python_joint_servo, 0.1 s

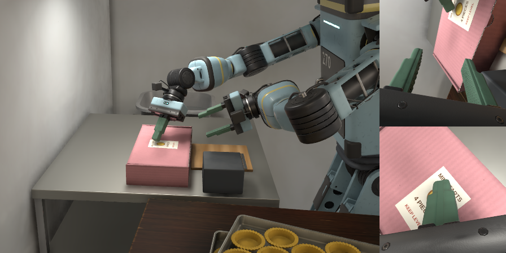R joints 72 -3 -65 44 71 -49 -27, 621 99 84, 32 59 -75, 88 -47 0, 0. L joints 74 42 -98 128 -6 -87 6, 470 151 151, 91 1 -41, -41 0 -91, 52. Torso joints 513. Base. Camera 494 1331 580, 2 -94 -35, -100 -3 3
right.servo_j([1.263, -0.048, -1.136, 0.771, 1.241, -0.857, -0.472])
right.gripper.move(0.000)
left.servo_j([1.290, 0.731, -1.708, 2.231, -0.101, -1.515, 0.105])
left.gripper.move(0.052)
torso.move(0.513)
base.move(0.000, 0.000, 0.000)

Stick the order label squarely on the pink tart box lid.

right.servo_j([1.249, -0.002, -1.185, 0.867, 1.231, -0.845, -0.398])
left.servo_j([1.292, 0.755, -1.708, 2.256, -0.100, -1.514, 0.102])
left.gripper.move(0.060)
